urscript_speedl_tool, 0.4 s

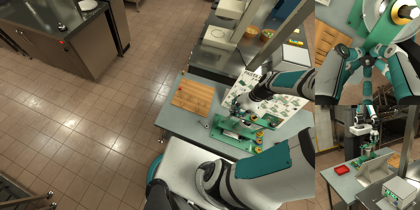R 440 628 299, 0 100 0, -72 0 -70, 25, tips 0 -20 147, 20 -7 147, 12 17 146, -12 17 146, -19 -6 147. Base. Camera 890, 0 88 47, 100 0 0

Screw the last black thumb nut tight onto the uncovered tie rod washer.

speedl(in_tool([-0.001, 0.000, -0.002, 0.00, 0.00, 0.74]), a=5)
rq_move(240)
set_thumb([0.000, 0.006, -0.003])
set_index([-0.009, 0.003, -0.006])
set_middle([-0.005, -0.008, -0.004])
set_ring([0.005, -0.008, -0.004])
set_little([0.009, 0.003, -0.005])
set_base([0.000, 0.000, 0.000])
